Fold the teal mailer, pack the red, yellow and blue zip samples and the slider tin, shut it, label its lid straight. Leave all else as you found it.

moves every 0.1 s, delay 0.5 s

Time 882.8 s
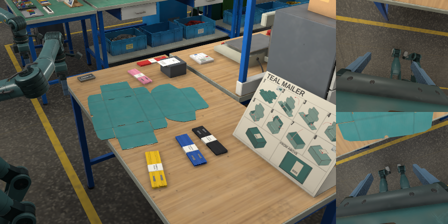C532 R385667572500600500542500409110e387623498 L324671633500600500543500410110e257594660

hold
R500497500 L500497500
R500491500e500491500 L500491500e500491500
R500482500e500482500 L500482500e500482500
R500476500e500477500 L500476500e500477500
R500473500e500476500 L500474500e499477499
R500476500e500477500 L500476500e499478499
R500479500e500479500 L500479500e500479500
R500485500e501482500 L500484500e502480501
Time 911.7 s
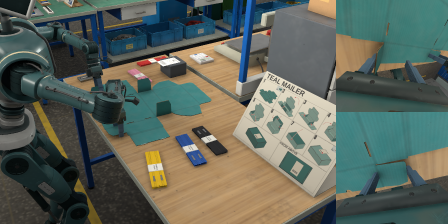C532 R443710553498600505541505409076e450636478 L413698613515594469539465415076e353642682

R499491501517500508500 L501514497
R499487503515500507500 L500512499500500500500
R498484505511500505500 L500511500
R496483509506500503500
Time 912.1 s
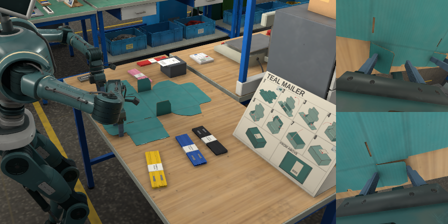C532 R443709554495599512541513410075e447636473 L416704605511596476540474412075e364646677

R494484514
R492487520499500500500
R490490525496500499500e516498525
R488495529495500498500e519498535 L500510500
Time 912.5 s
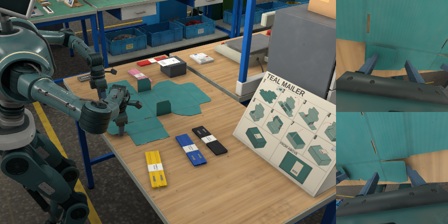C532 R443704554485593534539537415076e442635463 L417708604511597478540475412075e365648675

R489502529494500497500
R490510525494500497500
R492515520494500497500
R494518515495500498500
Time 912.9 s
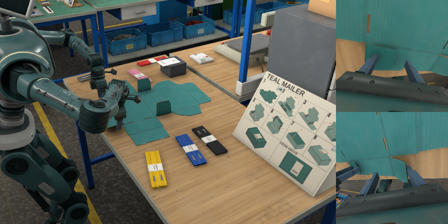C532 R439698560484592536538539416076e446634469 L417708604510597479540476412075e365648675

R496518511497500499500
R498516507 L500507500
R499514503 L500504500
R500509501 L500503500
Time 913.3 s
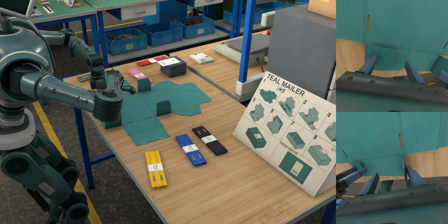C532 R435699571488595527540530413075e452636485 L417708604510597479540476412074e365648675

hold
hold
R502491496497500499500 L496493508502501501500
R505481492493501497500 L493483517506501503500
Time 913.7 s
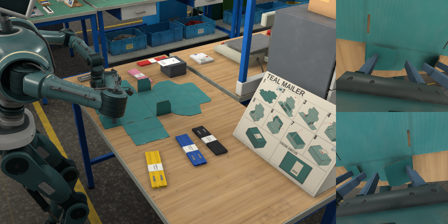C532 R433706575490597523540525412075e452639490 L417708604510597479540476412075e365648675

R513479488490501495500e505479505 L495481525509500504500
R521487485489500495500 L501487528510500505500
R533495494492500497500 L518494528508500504500
R540501504496500499500 L531499527504500502500
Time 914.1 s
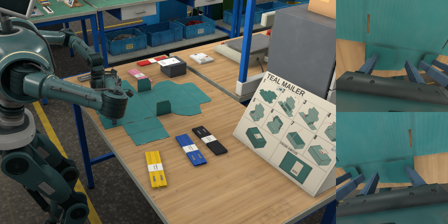C532 R433707575490597523540525412075e453639491 L417708604510597478540476412075e365647676

R542503499498500499500 L528502532
R538504486 L515503537501500500500e490493507
R534504474 L504504543e480492512
R532504467 L497504547
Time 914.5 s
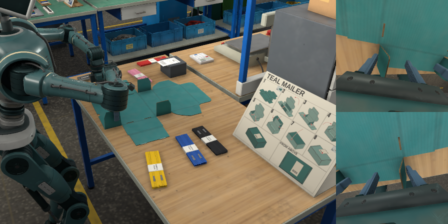C532 R439700570496600509541510409075e454632493 L416701615504600491541490409075e366641677

R531505464 L494504548500500499500
R532505464500500500500e492496474 L494504548
R530506465 L494506546
R528507468 L495508543
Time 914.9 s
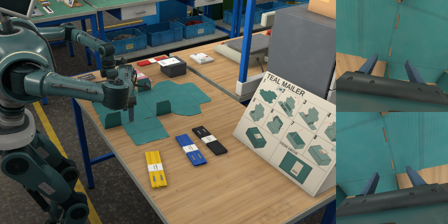C532 R456701567497600506541507409075e453632489 L425702629502600494541493409075e363639679

R524512473 L496512537
R520515478 L497514531
R511515487 L498515517
R503514497 L500513505
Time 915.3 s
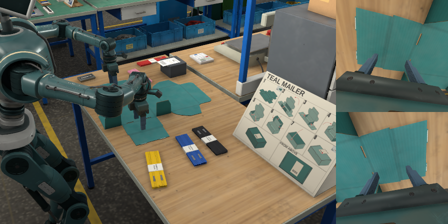C532 R470703552497600507541507409075e450631478 L423704649503600493541493409075e352637683

R497508506 L503509494
R495503510 L505503490
R495502512 L505502487
R494502512500499501500 L505501488501500500500
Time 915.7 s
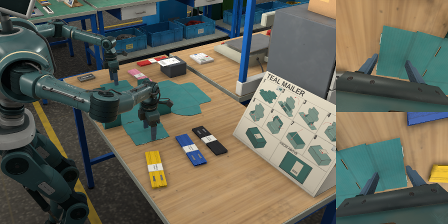C532 R479708541497600506541507409075e448633473 L421709664503600493541493409075e348639684

R496500509494499498500 L503499492506500503500
R497497507488499495500 L503496493511500506500e521494495
R497495506486500494500e510492526 L503494493514500506500
R497495507487499494500 L503493493513501506500
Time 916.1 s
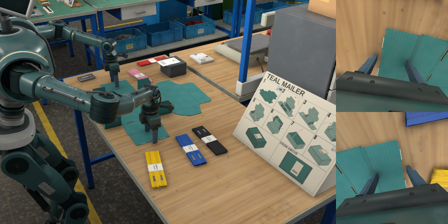C532 R479710543498600505540505409076e449634476 L422712662502600494541494409076e350640683

R496493508489499495500 L503492491511501505500
R496491509492499496500 L504490490508500504500
R495489511493499497500 L505489488507500503500
R494488512493499497500 L505489487506501503500
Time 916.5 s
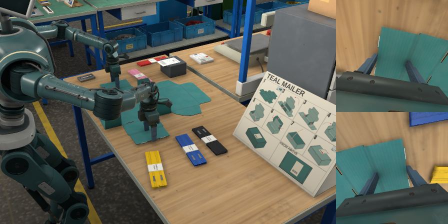C532 R478709544504600492540491409077e452632483 L423711661496600508541509409078e357638682

R494488514493499497500 L506489485507501503507
R493489516494499497500 L507490484506501503500
R492491518 L508491481
R492493519503500501500 L509494480496501499500
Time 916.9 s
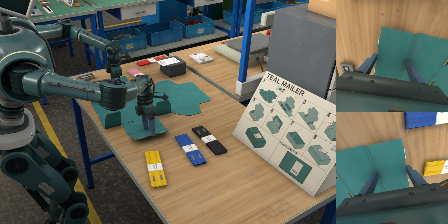C532 R478705545511596475539472412078e454629491 L423707660488596525540528413078e365637679

R491496522510500505507 L509496478489501495500
R490499523515499507500 L510499477484500493500
R492503517513499506500 L507503483487500494500
L504508489
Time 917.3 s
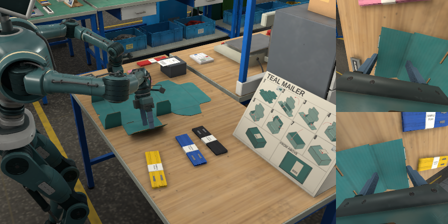C532 R476700549517592463537460416078e455627500 L425701656483591537538541417079e372635675

L502511494494501499500
hold
hold
hold
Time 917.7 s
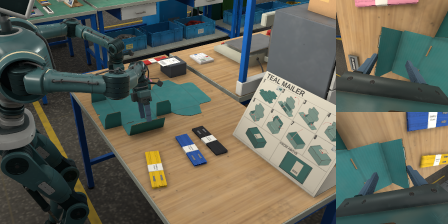C532 R473695556513595473538470413079e455626499 L428696649488595528540530413079e372634675

R497509506512499506500 L502509495488500496500
R496506508519499510500e496505473 L502507494481500492500
R496506508522499511500e494505467 L502506494478500491500
R496506508521499511500 L503506493478501491500
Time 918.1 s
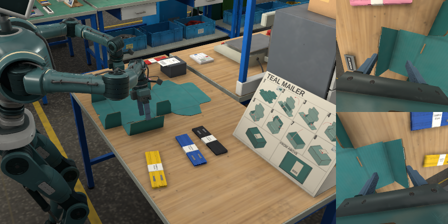C532 R473695556513596474538471412079e455627499 L428696649489596526540528413079e372634675

R497507507519500510500 L503506493480500492500
R498509506517500509500 L503507494483500493500
R498511505512500507500 L502510495488500496500
hold
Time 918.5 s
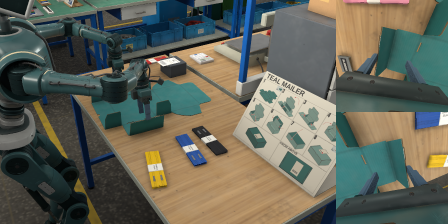C532 R472692558505599491540489409078e454626491 L429694648497599510541511409078e365635679

hold
hold
R501506498 L499504502
R504498491 L496497509
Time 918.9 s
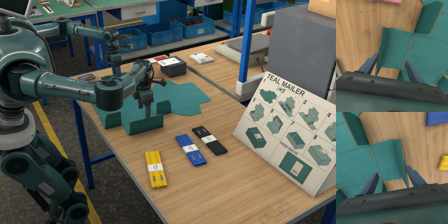C532 R472690559497599510540510409076e452628483 L429692647505599491541490409076e358636682

R508498481504500503500 L491497519495500498500
R512502473505500502500 L487501527496500497500e474495508
R513512469505500502500 L485512531496500498500
R512522472504500502500 L488521529496500498500
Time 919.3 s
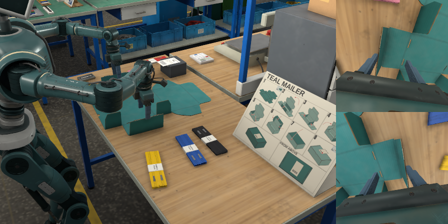C532 R472690558496599510541511409076e452628482 L429692648505599490541489409076e357636682

R509528481504500502500 L492527520495500498500
R504528491504500502500 L497528510496500498500
R497523505504500502500 L502523496497500498500
R493513516503500501500 L507513484498500499500
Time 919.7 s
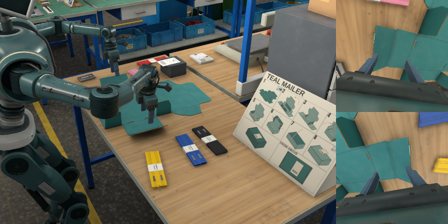C532 R477691548493598517540518410075e448629472 L424693658508598484540482410076e347635685

R492499520e505499509 L509499481
R492488518e506492509 L508488482
R492486518497500498500e507492512 L508486481502500501500
R491490519494500497500 L508491480505500503500
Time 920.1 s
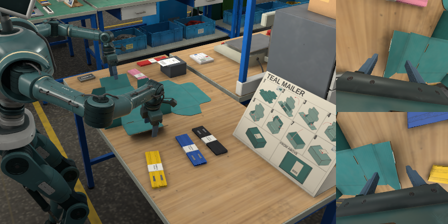C532 R479702543490597522540525412075e446634469 L422704662510597478540475412076e343638685

R492496519491500496500 L509497480509500504500
R493501517489500495500 L508502482510500505500
R496502510 L505502489507500503500
R498500504498500499500
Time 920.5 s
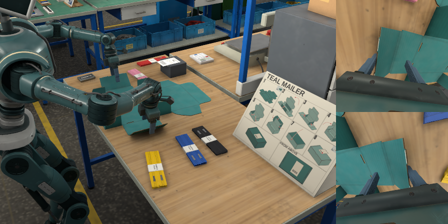C532 R475699552491597522540524412076e448632473 L426701654510597478540476412076e347639684

hold
hold
hold
hold
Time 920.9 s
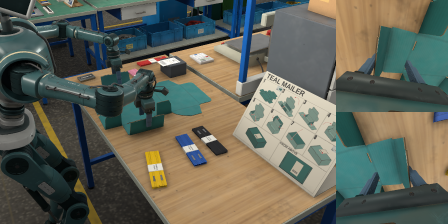C532 R472699558496599510541511409075e452631483 L429700647505599490541489409076e357639682

R500502500
R499502501
hold
hold
R500501500
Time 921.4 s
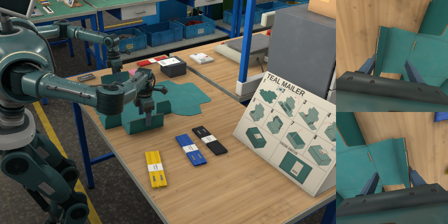C532 R472698558496599510541511409076e452631483 L429700647505599490541489409076e357639682

hold
R501502497500500500460 L499502502500500500460
R503503493500500500460 L498504506500500500460
R504506490500500500460 L497507508500500500460
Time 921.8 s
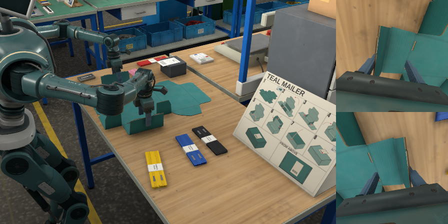C532 R472699559496599510541511409076e452631483 L429700647505599490541489409076e357639682

R505508490501500501460 L497508509499500500460e494500502
R504510491502500501460 L497509508498500499460e492498503
R503510494504500501460 L497509507497500498460e490501503
R502509496504500502465 L498509504496500498466
R501509498503500502500 L499509502497500499500
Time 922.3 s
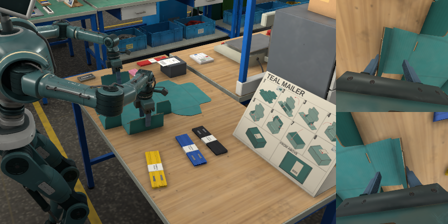C532 R473700556496599510541511409053e451632481 L428702649505599490541489409052e355639682

R500506500 L500508501498500499500
R500503500
hold
hold
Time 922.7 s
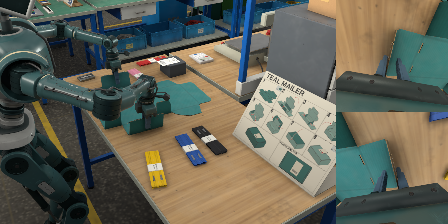C532 R474704553494599514541516410017e450634478 L427705652507599486541485410016e352639683

R499494502498500499500 L501494498502500501500
R499487503496500498500 L501487497504500502500
R498482505494500497500 L502482495506500503500
R497480507493500497500 L503480493507501503500
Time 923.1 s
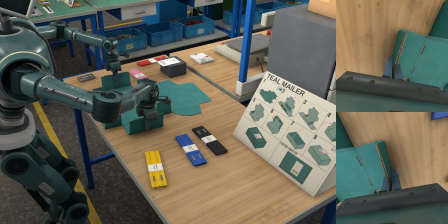C532 R474706552493599515541517410003e449634477 L426707653507599484541483410003e351640683

R497477510492500496500 L504478490508501504500
R495476513492500496500 L505477486508500504500
R493478516491500496500e508484525 L507478483508500504500
R492479519491500495500 L508479481509501505500
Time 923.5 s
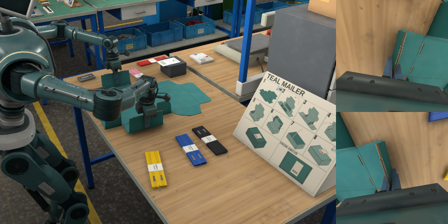C532 R474702553496599510541511409003e451632479 L427703652505599490541489410003e354638683

R492481520491500495500 L509482480509501505500
R492484520492500496500 L508485480508501504500e530489484
R495490513495500497500 L505491486505500503500
hold
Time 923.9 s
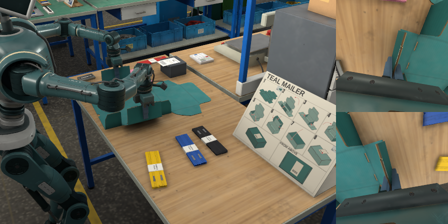C532 R472692558501600497541497409003e454627488 L429694647499600503542503409003e362635680

hold
hold
hold
R500500501500501499540 L500500499500501500540
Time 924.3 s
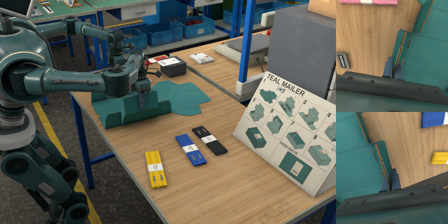C532 R469686565506599486541484410003e456623499 L432687640494599514541516410003e373631675

R500500501500501499540 L500500499500501500540
R500500500501500500540 L500500500500500500540
R500500500501500500540 L500499500500500500533
R500500500500500500540
R500500500500500500540
